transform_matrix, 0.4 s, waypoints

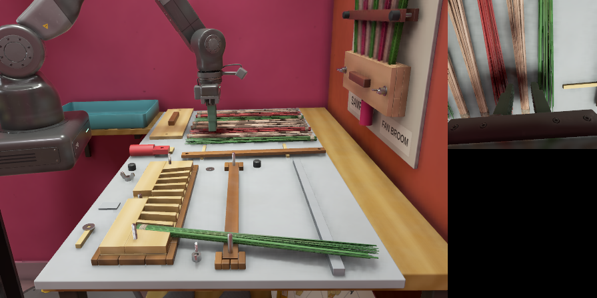R 520 41 55, 0 -1 -100, -19 -98 1, 28. Base. Camera 406 -969 349, 13 93 -34, 99 -15 -4
matrix: 0.981 -0.193 0.003 0.520 -0.193 -0.981 -0.008 0.041 0.005 0.007 -1.000 0.055; gripper: 0.028
base: 0.000 0.000 0.000

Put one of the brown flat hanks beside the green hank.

matrix: 0.981 -0.193 0.000 0.519 -0.193 -0.981 -0.001 0.041 0.000 0.001 -1.000 0.038
